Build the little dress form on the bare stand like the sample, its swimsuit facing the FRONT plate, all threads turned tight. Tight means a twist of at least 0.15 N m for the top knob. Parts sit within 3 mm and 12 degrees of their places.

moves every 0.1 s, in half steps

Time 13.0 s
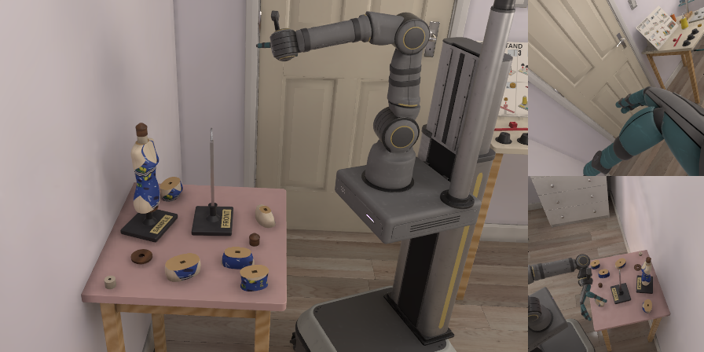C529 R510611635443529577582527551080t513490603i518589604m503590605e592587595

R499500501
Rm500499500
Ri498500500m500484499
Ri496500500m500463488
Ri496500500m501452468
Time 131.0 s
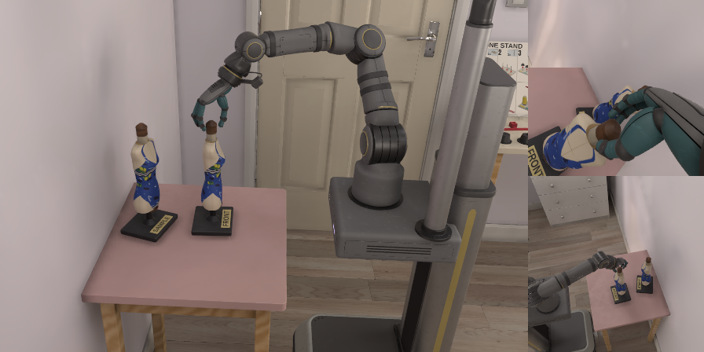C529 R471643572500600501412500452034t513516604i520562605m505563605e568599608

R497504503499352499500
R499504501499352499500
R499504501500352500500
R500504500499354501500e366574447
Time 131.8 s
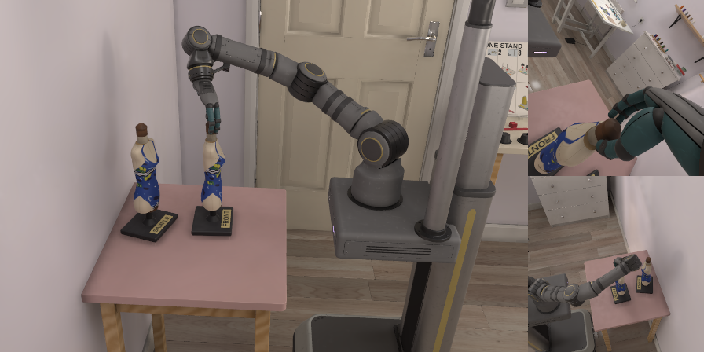C529 R471644572500600499528499404034t513516604i520562605m505562605e533625606

hold
hold
hold
R499498501t500501500i500498500m500498500
R499496501t500504500i500495500m500495500
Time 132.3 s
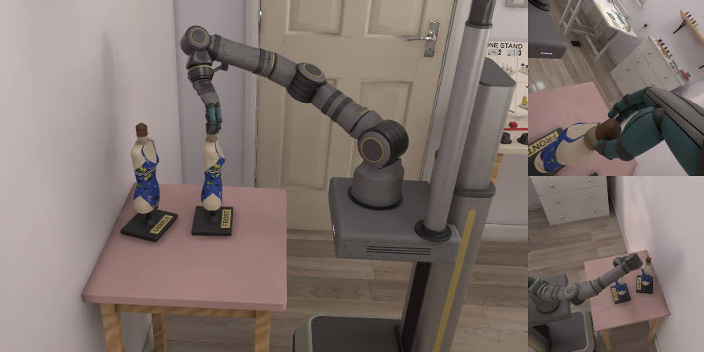C529 R471644573500600500534500406033t513516604i520561605m505562605e531625604

R499496501501502499500
Rt500504500i500495500m500495500
Rt500503500i500495500m500495500
R501500501500502500500t500498500i500495500m500495500
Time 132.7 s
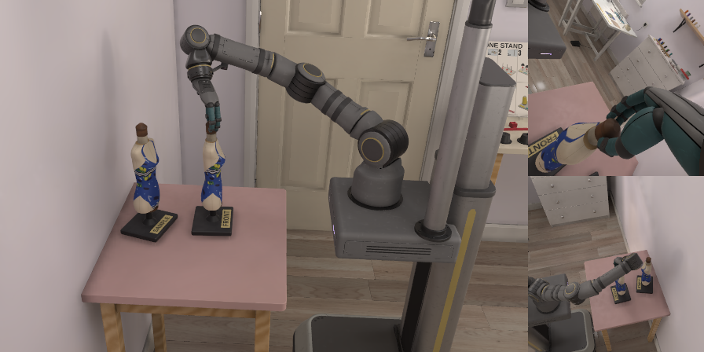C529 R471643573500600500533500406024t513519604i520556605m505556605e531625604

Ri500495500m500501500
R500500503500506500500t500504499i499499499m500499499
R499500501500522500500t501510499i499497499m500497499
R499502501500544500500t501513498i499496498m500494498
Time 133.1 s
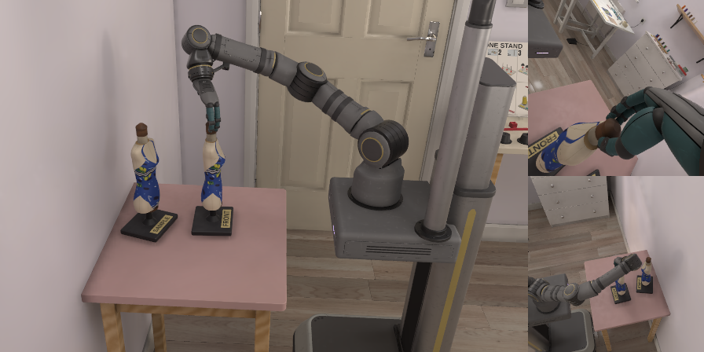C529 R471643573500600500529500404023t513520604i520555605m506556605e532625605

R500502500500580500500t500507499i499496499m500495499e573482571
R500502500500612500500
R500502500500636500500t500507498i499496499m499495498
R499502501499646501500t501509498i499495499e634424536
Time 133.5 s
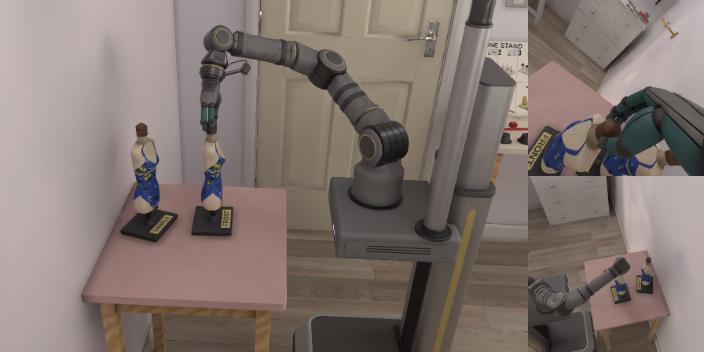C529 R471644573501600501476501403022t513520604i520555605m506556605e546619616

R499502501499648501500t501510498m499494498
R499502501499648501500m500494498
R499502501499646501500
R499502501499648501500
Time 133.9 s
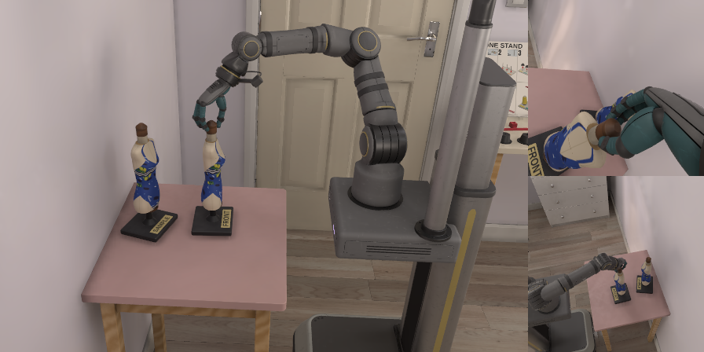C529 R470644573501600500408501462021t512521604i520555605m505556605e566602611

R499502501500648500500e555396308
R500504503501646501500
R500502503501638501500
R500500503501628501500e481498264
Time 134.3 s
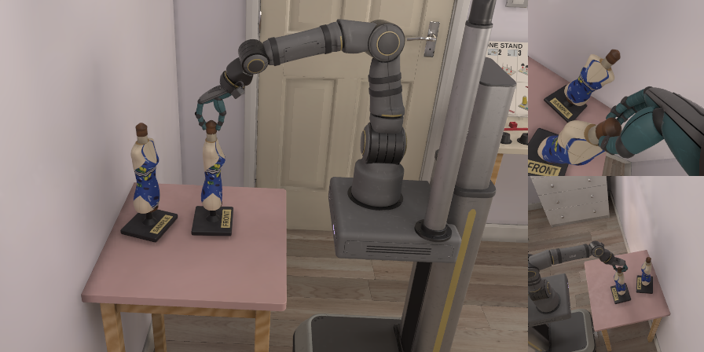C529 R471644573501600499408501540021t513522604i520555605m505556605e573588579

R500500503501626501500
R499500501503630500500
R499502501501638499500
R500502500501644499500
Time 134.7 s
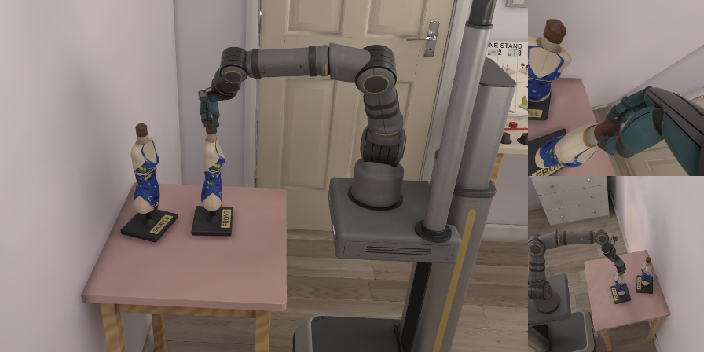C529 R470644573500600500460500592021t513521604i520555605m505555605e564595545

R500504500500636500500
R500504500501614499500
R501504501501582499500
R501502501501548499500
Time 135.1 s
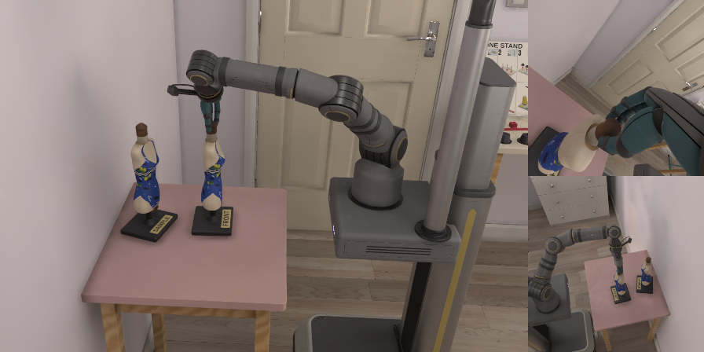C529 R470644573500600500521500598021t513521604i520554605m505555605e546609538

hold
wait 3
Rt500506499i500497499m500498499
Rt500501500i500499500m500499500
R500500500497496500500t500499500i500501500m500501500
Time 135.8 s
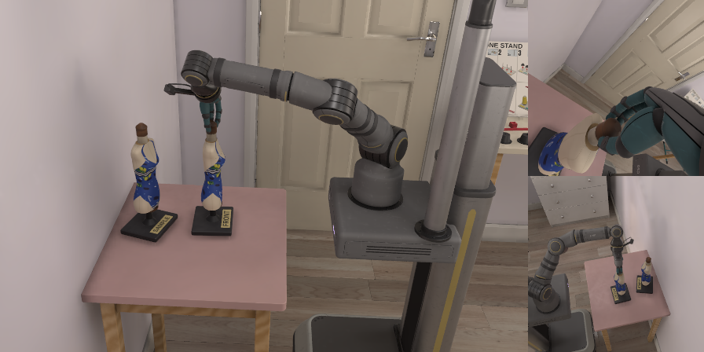C529 R470644573500600501527499596022t513520604i521554605m505555605e543611538

R500498500497492500500t500498500i500502500m500502500
R500496500497476500500t500498500i500503500m500503500
R500496500500452500500t500497500i500503500m500503500e550462496
R500496500500416500500t500497500i499506500m500505500
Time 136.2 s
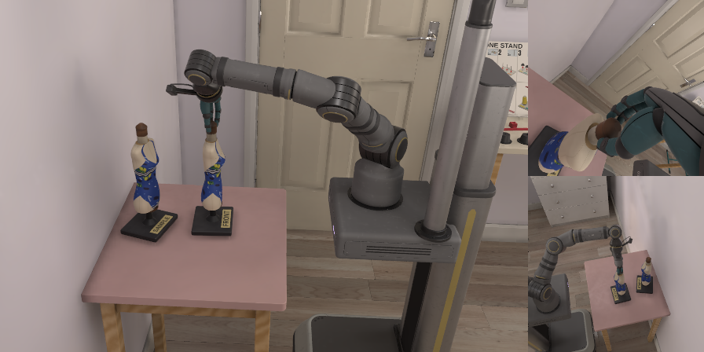C529 R470644573500600500516500599027t513518604i521557605m505558605e546609538

R501496501500386500500
R501498501500364500500e624406560
R501500501500360500500
R500504500500378500500
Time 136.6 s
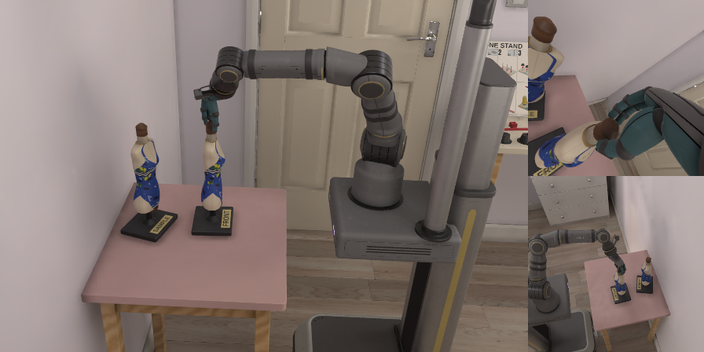C529 R471643573501600500450500587033t513516604i520562605m505562605e564595545

R499504499499404501500
R497502500499424501500e537468612
R499504501500434500500e525480596
R499504501500426500500
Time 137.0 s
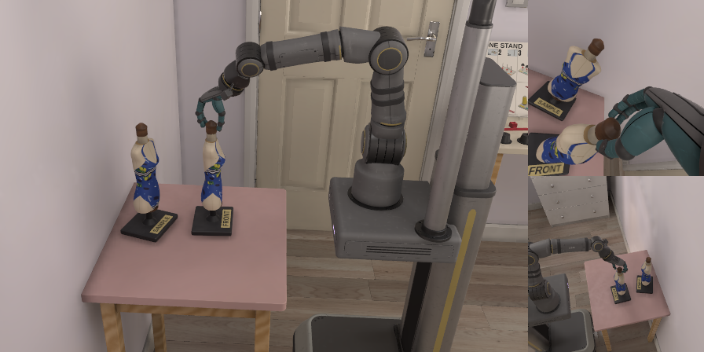C529 R471643573500600500414500551034t513516604i520562605m505562605e572588563

R500502500500406500500
R499498501499386501500
R499496501499368501500
R497498506500360503500
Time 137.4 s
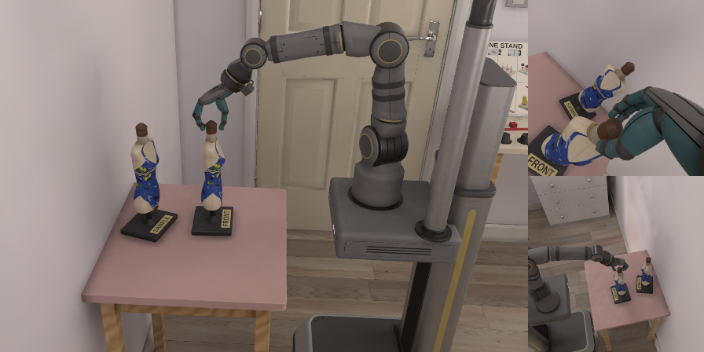C529 R471644572501600500400501496034t513516604i520562605m505562605e574587570

R497498503500354503500e444522631
R499498501500352503500
R500496503497350503500
R499498504499352501500
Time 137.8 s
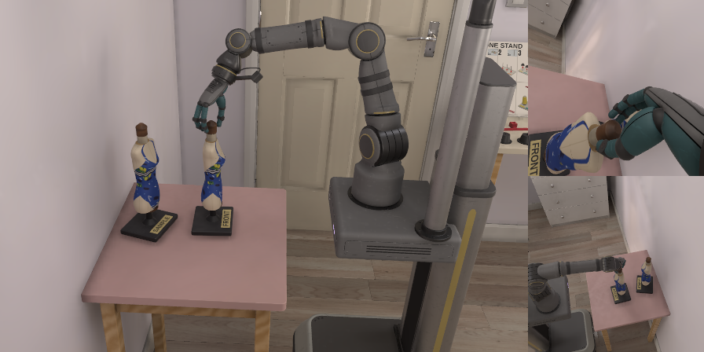C529 R471643572500600500436501423034t513516604i520562605m505562605e563593592

R499502504499352501500
R499504504500360500500
R500506503499380499500
R500504503500410497500
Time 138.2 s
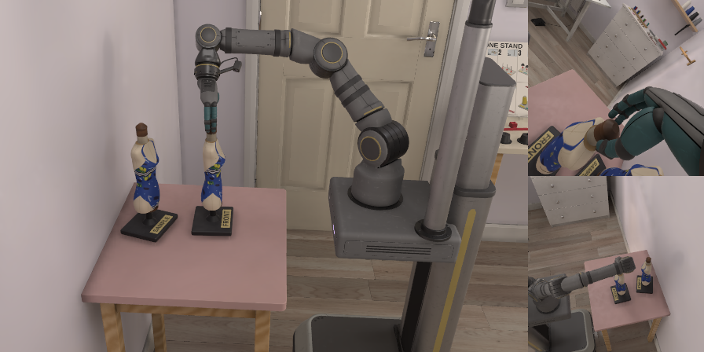C529 R471643572500600500510500401034t513516604i520562605m505562605e542608601

R501502501501446499500
hold
R501498501500492500500
hold
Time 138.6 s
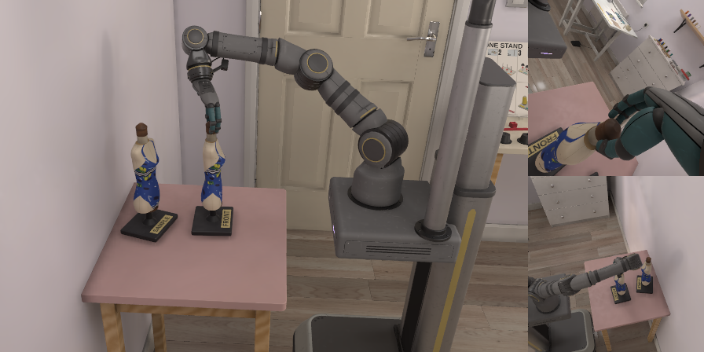C529 R471644573500600500534500406034t513516604i520562605m505562605e535614598

hold
Rt500502500i500499500
Rt500506500i500495500m500496500
hold
R500500500500502500500t500505500i500495500m500496500
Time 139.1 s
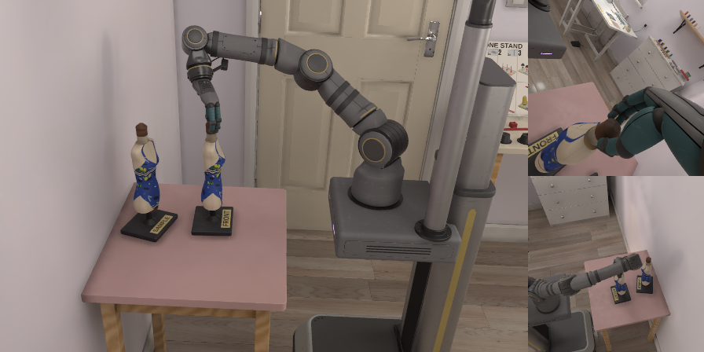C529 R471644573500600500533500406027t513519605i520559605m505560605e535614598

Rt500499500i500495500m500496500
Ri500495500m500496500
R500500500500502500500i500495500m500496500
R500500500500506500500i500501500m500496500
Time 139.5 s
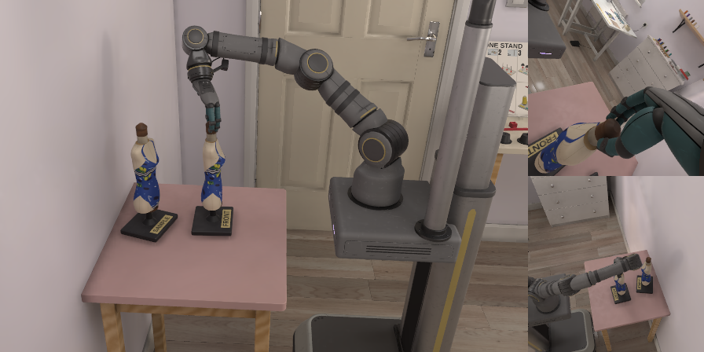C529 R471644572500600500533500405024t513518605i520555606m505556605e535614598

R500500503500522500500t500502500i500498500m501500500
R500502503500544500500t501507499i500496499m500498499
R500502503501580501500t501511498i499494498m500497498
R500502500500612500500i499494498m499496498
